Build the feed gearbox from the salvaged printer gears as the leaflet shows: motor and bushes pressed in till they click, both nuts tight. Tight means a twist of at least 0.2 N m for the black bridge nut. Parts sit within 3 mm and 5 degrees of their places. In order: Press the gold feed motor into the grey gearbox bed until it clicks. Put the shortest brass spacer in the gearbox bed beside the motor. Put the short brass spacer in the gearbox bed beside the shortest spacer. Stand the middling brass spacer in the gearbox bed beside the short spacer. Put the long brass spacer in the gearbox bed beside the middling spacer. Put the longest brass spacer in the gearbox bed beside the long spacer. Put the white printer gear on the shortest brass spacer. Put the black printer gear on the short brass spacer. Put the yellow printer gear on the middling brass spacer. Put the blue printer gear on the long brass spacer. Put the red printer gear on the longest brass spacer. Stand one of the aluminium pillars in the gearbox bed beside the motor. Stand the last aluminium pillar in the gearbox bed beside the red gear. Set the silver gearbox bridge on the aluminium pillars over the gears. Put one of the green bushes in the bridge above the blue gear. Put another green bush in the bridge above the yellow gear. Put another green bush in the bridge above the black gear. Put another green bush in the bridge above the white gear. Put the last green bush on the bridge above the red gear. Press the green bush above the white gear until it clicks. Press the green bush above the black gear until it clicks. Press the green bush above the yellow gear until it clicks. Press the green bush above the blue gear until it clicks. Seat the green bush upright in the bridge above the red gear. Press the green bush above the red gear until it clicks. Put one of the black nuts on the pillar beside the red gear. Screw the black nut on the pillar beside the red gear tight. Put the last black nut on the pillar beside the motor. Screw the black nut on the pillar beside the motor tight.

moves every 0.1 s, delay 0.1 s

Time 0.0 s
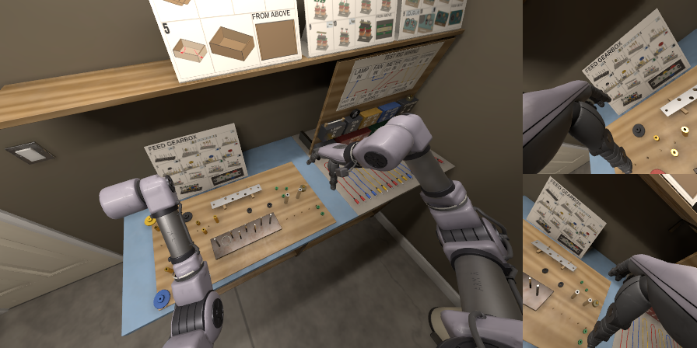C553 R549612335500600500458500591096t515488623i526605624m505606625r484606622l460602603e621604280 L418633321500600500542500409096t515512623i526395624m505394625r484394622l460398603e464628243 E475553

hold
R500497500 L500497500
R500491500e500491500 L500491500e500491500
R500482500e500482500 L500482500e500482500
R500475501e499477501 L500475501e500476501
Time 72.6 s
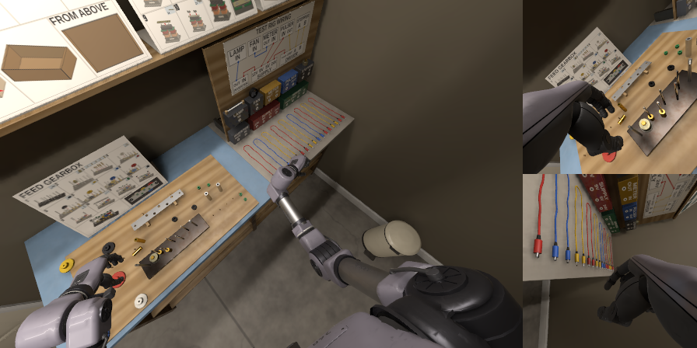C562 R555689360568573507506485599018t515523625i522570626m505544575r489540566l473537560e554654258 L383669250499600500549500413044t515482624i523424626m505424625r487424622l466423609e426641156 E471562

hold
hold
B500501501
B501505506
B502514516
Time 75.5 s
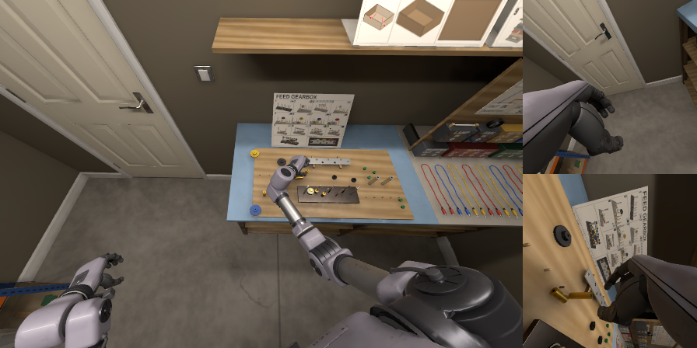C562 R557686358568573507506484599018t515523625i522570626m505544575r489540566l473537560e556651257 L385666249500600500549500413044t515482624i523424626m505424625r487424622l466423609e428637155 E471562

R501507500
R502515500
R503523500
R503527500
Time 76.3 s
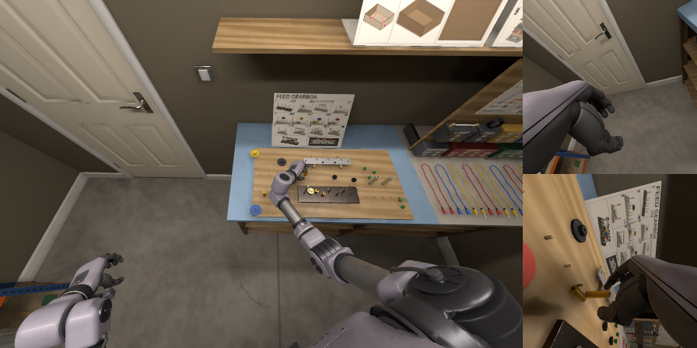C562 R558698358568573507507484599018t515523625i522570626m505544575r489540566l473537560e557650259 L385666249500600500549500413044t515482624i523424626m505424625r487424622l466423609e428637155 E471562

hold
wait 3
R501500500
hold
hold
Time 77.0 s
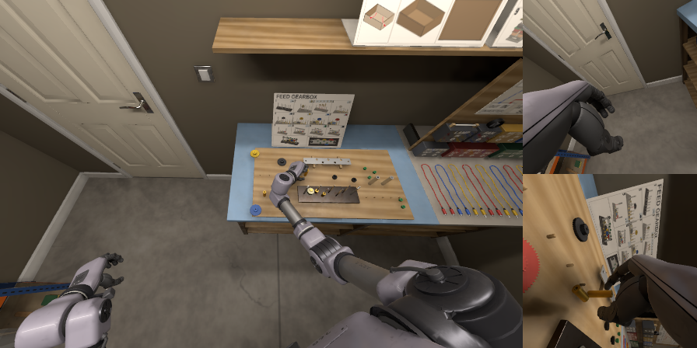C562 R558699358568573507507484598018t515523625i522570626m505544575r489540566l473537560e557650259 L385666249500600500549500413044t515482624i523424626m505424625r487424622l466423609e428637155 E471562

hold
R500507501
R500513502
R500517502501499500500
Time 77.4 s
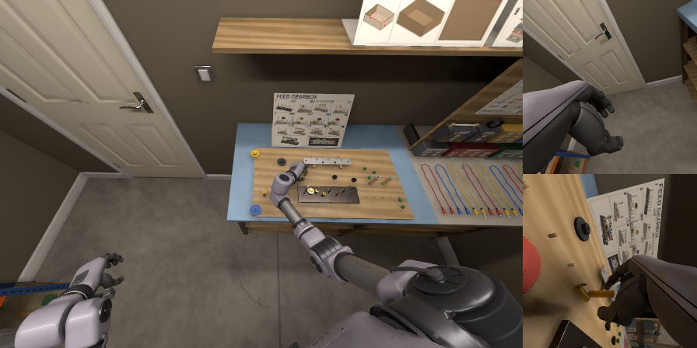C562 R558701359568573506507484599018t515523625i522570626m505544575r489540566l473537560e557650259 L385666249500600500549500413044t515482624i523424626m505424625r487424622l466423609e428637155 E471562

R499517502
R500517500
R500515500
R500512500
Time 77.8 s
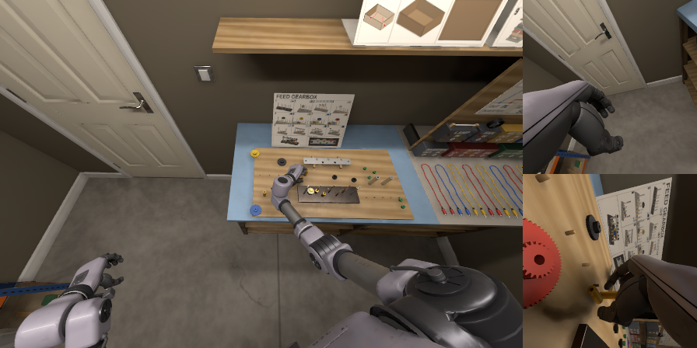C562 R558708359568573508506484598018t515523625i522570626m505544575r489540566l473537560e556650261 L385666249500600500549500413044t515482624i523424626m505424625r487424622l466423609e428637155 E471562

R500508500
hold
hold
Rt502501499
hold
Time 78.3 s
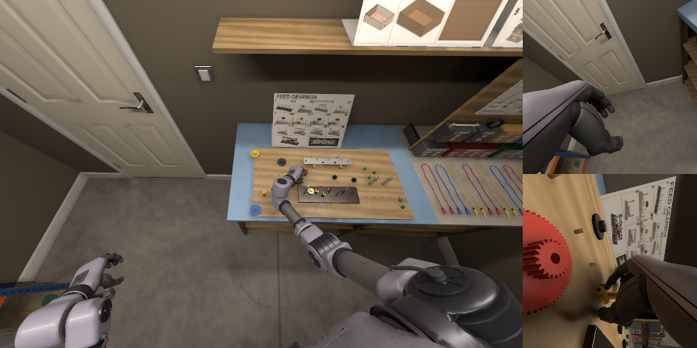C562 R558710359568573508507484598019t514523624i522570626m505544575r489540566l473537560e556649263 L385666249500600500549500413044t515482624i523424626m505424625r487424622l466423609e428637155 E471562

Rt502504500i500498500
Rt501505500i499495500
hold
Rt501506500i499495500
Rt502505500i500495500
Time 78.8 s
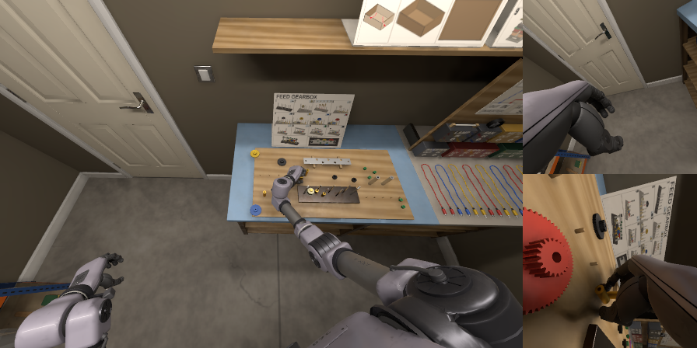C562 R558710359568573508507484598014t513525624i522565626m505544575r489540566l473537560e556649263 L385666249500600500549500413044t515482624i523424626m505424625r487424622l466423609e428637155 E471562

R500501500t502505500i500495500
Rt502506500i500494500
Rt502506500i500494500
Rt501506500i499494500
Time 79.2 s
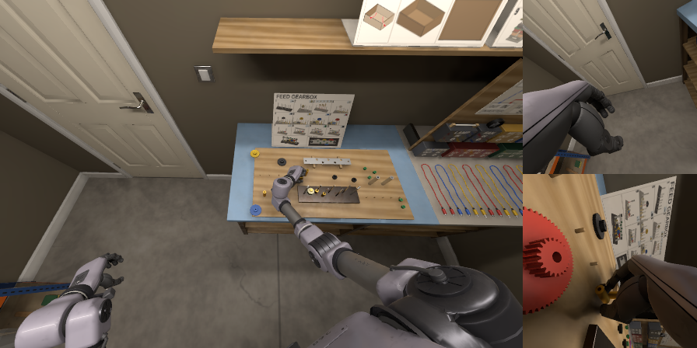C562 R558710359568573508506484598007t514530625i522560626m505544575r489540566l473537560e556649263 L385666249500600500549500413044t515482624i523424626m505424625r487424622l466423609e428637155 E471562

Rt501506500i500493500
Rt501503499i500495498
Rt501507497i499491496m500500498r500500498l500500499
Rt502511496i499488494m500500497r500500497l500500497
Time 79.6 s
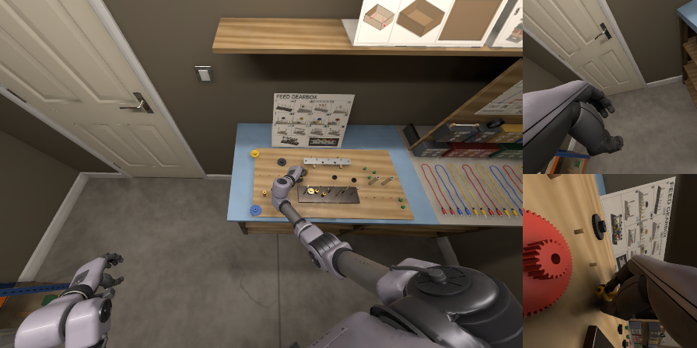C562 R558710359568573508506483598003t514532625i521558627m505544575r489540566l473537560e556649263 L385666249500600500549500413044t515482624i523424626m505424625r487424622l466423609e428637155 E471562

Rt502512496i499487494m500500497
Ri499487495m500500497r500500497
Rm500500497r500500497l500500498
Rm500500497l500500498
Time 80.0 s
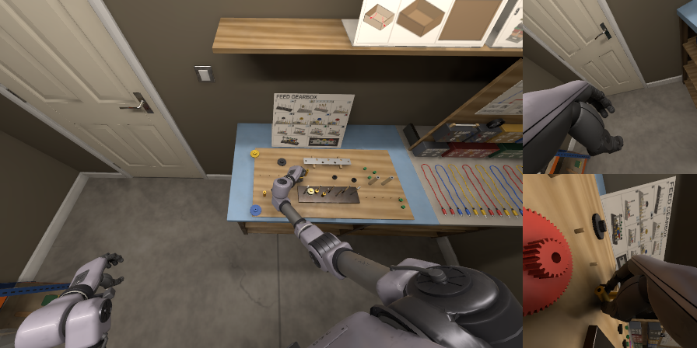C562 R558710359568573508506483598002t514534624i521557626m505544571r489540563l473537557e556649263 L385666249500600500549500413044t515482624i523424626m505424625r487424622l466423609e428637155 E471562

Rm500500497r500500497l500500498
Rm500500497l500500498
hold
Rm500500497r500501497l500501498
hold
Rm500500497l500501498
Rm500501498r500501499
